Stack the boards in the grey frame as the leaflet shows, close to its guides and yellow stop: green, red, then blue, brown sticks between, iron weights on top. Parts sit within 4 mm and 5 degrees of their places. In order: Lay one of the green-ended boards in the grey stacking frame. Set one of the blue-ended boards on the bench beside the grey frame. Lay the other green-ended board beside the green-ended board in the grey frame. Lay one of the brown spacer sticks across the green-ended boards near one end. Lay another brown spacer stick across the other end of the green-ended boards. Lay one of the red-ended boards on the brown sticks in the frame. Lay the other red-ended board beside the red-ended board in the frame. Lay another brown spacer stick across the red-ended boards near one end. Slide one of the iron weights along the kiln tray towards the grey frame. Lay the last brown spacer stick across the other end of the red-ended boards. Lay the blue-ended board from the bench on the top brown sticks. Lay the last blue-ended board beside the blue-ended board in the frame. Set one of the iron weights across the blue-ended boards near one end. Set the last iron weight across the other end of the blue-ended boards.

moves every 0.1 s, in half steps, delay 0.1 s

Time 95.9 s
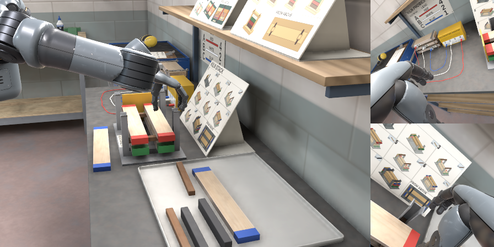C521 R487610572500600499597500523070t517504623i527590625m506590625r484590621e472554478 L355572660500600501432501426096t517513622i529394623m506393625r482393621e270568601

R524560420500502500500
R523566426
R521572430499502498500
R520576434
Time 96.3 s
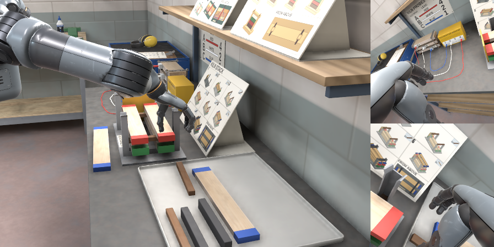C521 R493624554500600499598501522070t517504623i527590625m506590625r484590621e469552462 L355572660500600501432501426096t517513622i529394623m506393625r482393621e270568601

R519578440500502500500
R520574444
R513560455e491506482
R508540468e494504489
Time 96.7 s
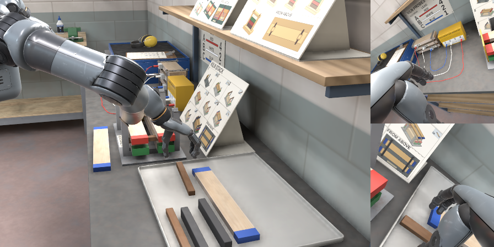C521 R497641540500600499598500521070t517504623i527590625m506590625r484590621e465555454 L355572660500600501432501426096t517513622i529394623m506393625r482393621e270568601

R505522484e497502492
hold
hold
hold
hold
